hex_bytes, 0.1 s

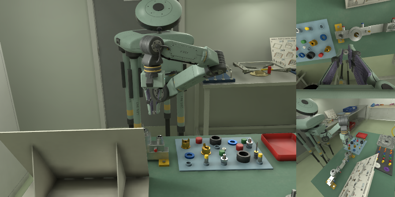R 7 371 965, 0 100 1, -98 0 19, 14. Base. Camera 1425, -2 32 95, 100 5 0

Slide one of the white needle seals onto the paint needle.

89089A8087FD807790EC9800800800
